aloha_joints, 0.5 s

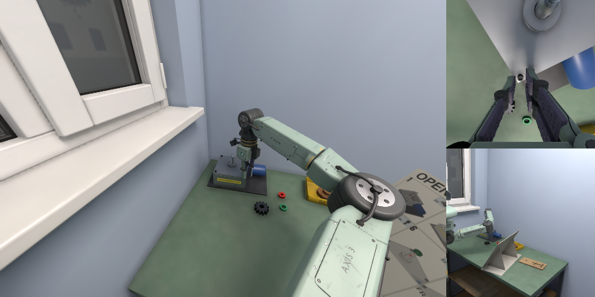R joints 36 102 -80 88 -79 100 -12, 766 89 102, 0 0 -100, 91 -41 0, 16. Torso joints 603. Base. Camera 242 27 536, 82 26 -51, 30 -95 0
[0.628, 1.774, -1.402, 1.543, -1.372, 1.739, -0.204, 0.14, 0.603, 0.000, 0.000, 0.000]

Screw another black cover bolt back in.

[0.610, 1.754, -1.386, 1.512, -1.393, 1.759, -1.384, 0.14, 0.603, 0.000, 0.000, 0.000]
